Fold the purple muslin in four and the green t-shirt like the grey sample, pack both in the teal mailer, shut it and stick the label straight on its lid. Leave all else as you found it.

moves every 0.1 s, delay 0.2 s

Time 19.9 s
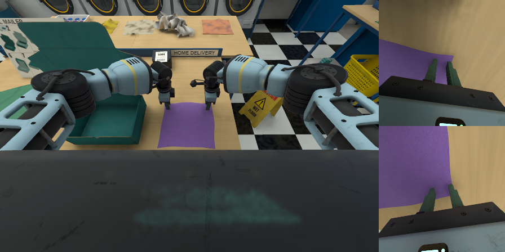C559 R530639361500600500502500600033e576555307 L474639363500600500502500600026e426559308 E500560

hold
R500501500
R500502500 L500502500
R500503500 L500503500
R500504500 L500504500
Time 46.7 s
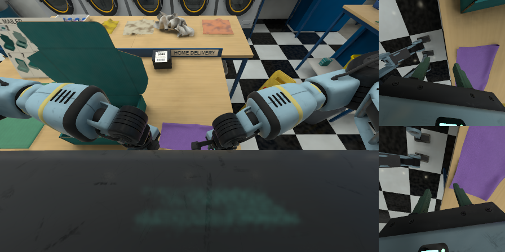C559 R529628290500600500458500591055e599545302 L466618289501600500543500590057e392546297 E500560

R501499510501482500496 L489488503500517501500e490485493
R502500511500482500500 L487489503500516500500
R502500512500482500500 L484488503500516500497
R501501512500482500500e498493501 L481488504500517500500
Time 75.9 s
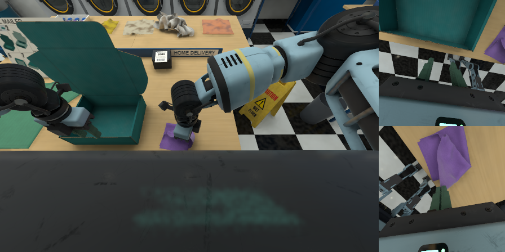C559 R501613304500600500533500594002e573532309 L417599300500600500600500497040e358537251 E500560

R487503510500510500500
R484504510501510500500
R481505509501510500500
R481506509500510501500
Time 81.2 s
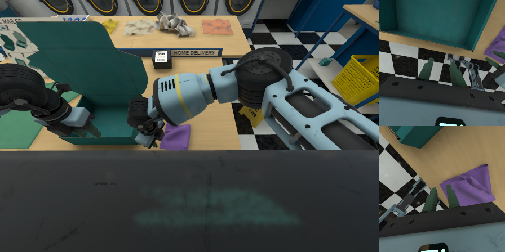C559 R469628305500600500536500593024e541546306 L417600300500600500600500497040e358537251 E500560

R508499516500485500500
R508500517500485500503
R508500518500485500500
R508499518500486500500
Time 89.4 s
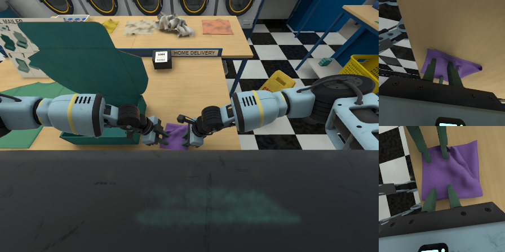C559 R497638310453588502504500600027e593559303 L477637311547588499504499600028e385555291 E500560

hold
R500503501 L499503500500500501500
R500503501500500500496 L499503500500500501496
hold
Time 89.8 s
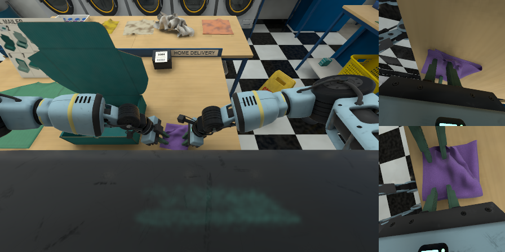C559 R497638310453588502503500600023e593559302 L477637311548588498504500600023e385555291 E500560

R501502502
hold
R501503501500500499495 L500503499500500500495
hold
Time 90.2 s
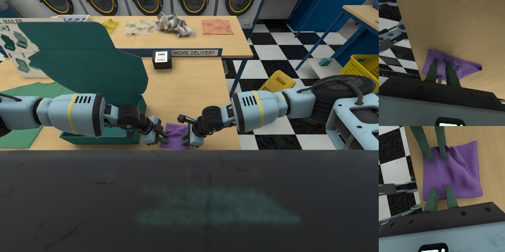C559 R497638310452588501503500600020e593559302 L477637311547588498504500600020e385555291 E500560

hold
hold
R501503501500501499496 L499503499499500501495
hold
hold
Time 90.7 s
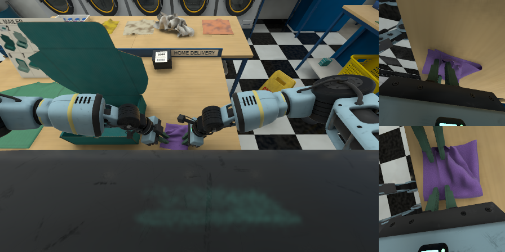C559 R497638310453588501503500600015e593559302 L477637311547588499504499600016e385555291 E500560

hold
R501503501501500500496 L499504500499500500497
L499504500499500500497
R501502501500500499500 L499503499
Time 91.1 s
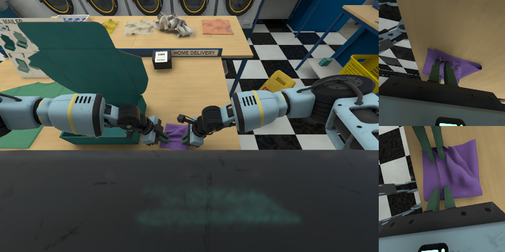C559 R497638310453588502504500600007e593559302 L477637311547588498504499600009e385555291 E500560

hold
R500503501500500499497 L499503499500500501497
hold
R501503501500500500505 L499504500500499500505
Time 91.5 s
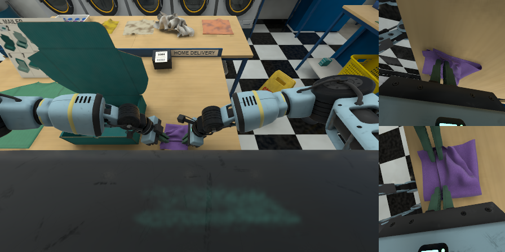C559 R497638310453588502503500600002e593559302 L477637311547588498504500600002e385555291 E500560

hold
R501503500500500499495 L499503499499500501495
hold
hold
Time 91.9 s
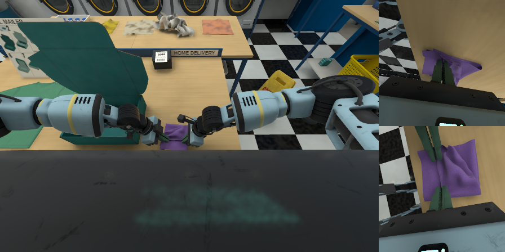C559 R497638310453588502503500600004e593559302 L477637311548588499504499600003e385555290 E500560

L499504500
hold
hold
L499503500
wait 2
R501500502 L499499501
R501496503 L500496502
R500492503 L500492503
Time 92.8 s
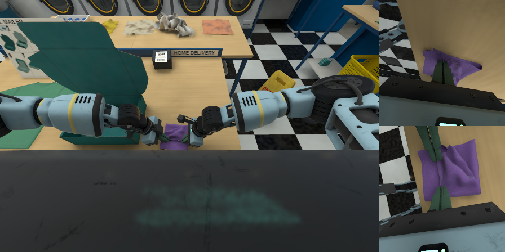C559 R497638310453588502503500600002e593559302 L477637311547588498504500600002e385555291 E500560

R500490502 L500491502
R500491502 L500491502
R501491502 L500491502
R500491502 L500491502
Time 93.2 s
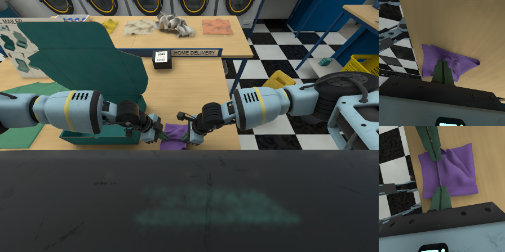C559 R497635311454589502503500600002e593557303 L477634312547588498504500600002e385553291 E500560

R500492502 L500492502
R500495501 L499495502
hold
hold
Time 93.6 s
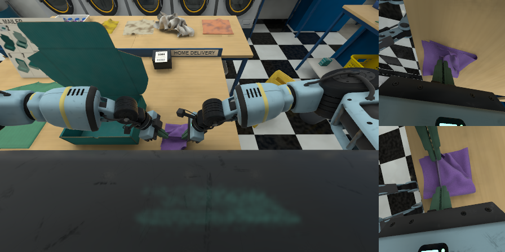C559 R497631312454589502503500600002e594555303 L477630313547588498504500600002e384551290 E500560

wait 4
L499501499
hold
hold
hold
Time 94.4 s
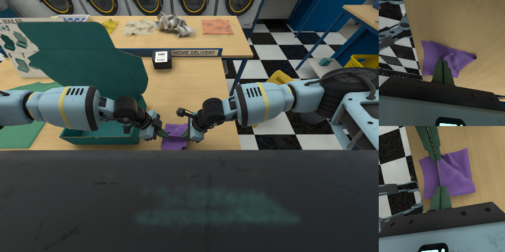C559 R497631312453588502503500600002e594555303 L476630313547588498504500600002e384551290 E500560

R501505498
R501509496
R501510496
R502508497500500500510
R502506497499500500505
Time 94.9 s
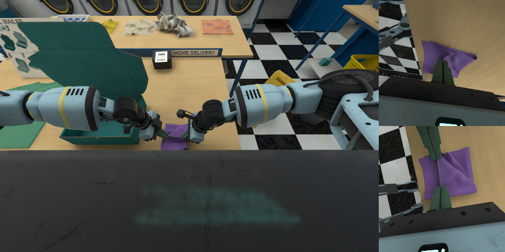C559 R497633311453588502503500600002e594556303 L476630313547588498504500600002e384551290 E500560

R503504498499500500515 L499500501
hold
hold
hold
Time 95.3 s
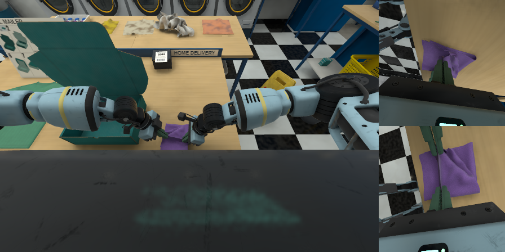C559 R498636310453588501503500600004e594558302 L476630313547588498504500600002e384551290 E500560

hold
hold
R500500500500500500513
hold
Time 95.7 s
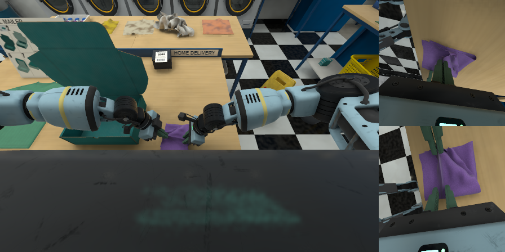C559 R498636310453588501503501600017e594558302 L476630313547588498504500600002e384551290 E500560

R501498500
R503494500
R506488500
R509482500e510485499
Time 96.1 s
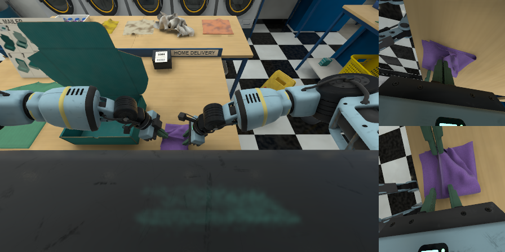C559 R498635310453588501503501600030e594558302 L476630313547588498504500600002e384551290 E500560

R511479500e512483499 L500500500500499500500
R512481500500500499500e512485497 L500500500499498501500
R514484500500500498500e512487496 L500499500499496502500
R516486500500500497500e511485496 L502498500499495503500
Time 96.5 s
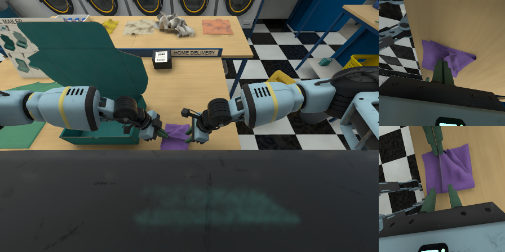C559 R502628309453588501503500600030e598552301 L476630313547588498503500600002e384551290 E500560

R519491499500500495500 L502499498498496504500
R521490499500500494500 L503497498498496504500
R524490498500500494497 L504496498498495503500
R527491498499500494497 L505496498498495503500
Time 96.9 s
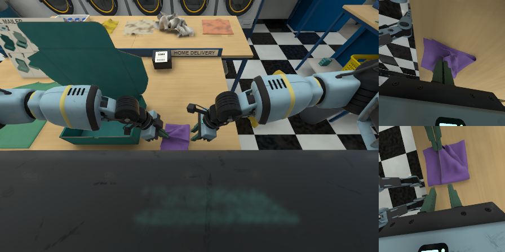C559 R508622309457590501503500600030e603547299 L477630313543590499497502600002e386551292 E500560

R529492498500500494500 L506495498498496504500
R531493498500500493500 L506495497498496504500
R532493497500500493500e518487488 L506494497499495503500
R534494497499500494500e520487485 L507494497499495503500
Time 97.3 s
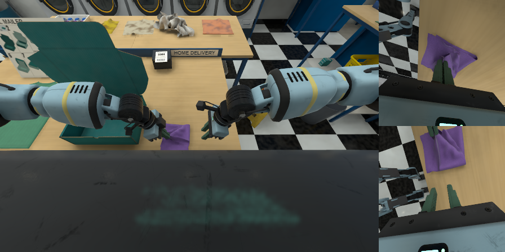C559 R520618308465594501504500600027e610541296 L479628312538592499490505599002e389549294 E500560

R537495497499500494500 L507494496498496504500
R539497497500500494500 L508493496498496503500
R538499497500500494500 L507494497498495503500
R524499498 L505496498
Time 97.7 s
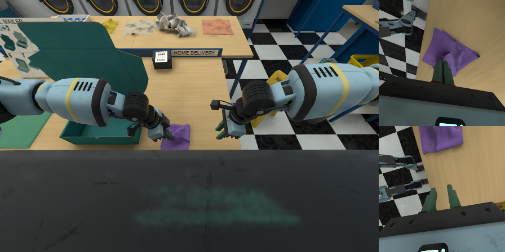C559 R537615307475597501504500600027e622536286 L482625310533594499483507598002e393548298 E500560

hold
hold
hold
hold
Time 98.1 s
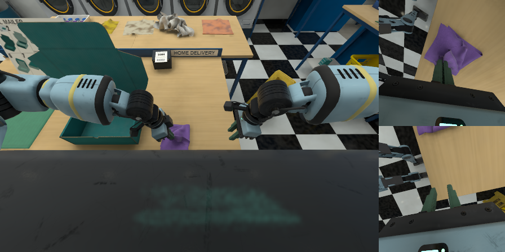C559 R545615306479598501504500600027e625536283 L484624309531595499479508597002e395547299 E500560

L500500500
hold
R500500500 L500500500
hold
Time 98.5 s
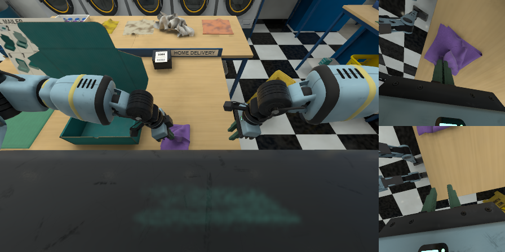C559 R545615306479598500504500600027e625536283 L484624309531595499479508597002e395547299 E500560

L501500500
hold
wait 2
L504500498499498502500
L510500496499495503500e514496509
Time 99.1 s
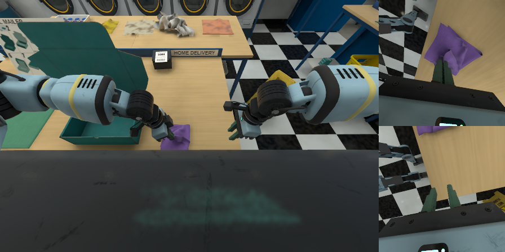C559 R545615306479598500504500600027e625536283 L484624309531595499479508597002e395547299 E500560

L514501495499493505500
L516502493498492506500
L518503492498490507500
L519504492498488508500
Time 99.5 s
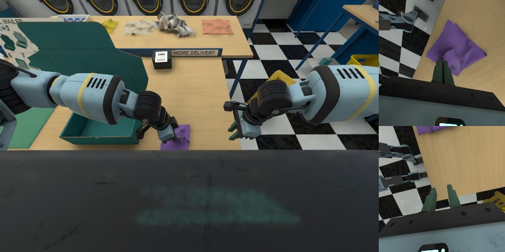C559 R545615305479598500504500600027e625536283 L488624307526597500471508595002e400546302 E500560

L519506492498487509500
L517508493498488509500
L515511495499490508500
L512514496499491507500
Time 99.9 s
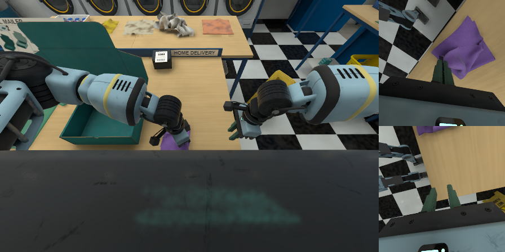C559 R545615305479598500504500600027e625536283 L496626304514599500454507588002e414547307 E500560

L509515497500492505500
L507514498500494505500
L505512498500495504500
L503510499500496503500
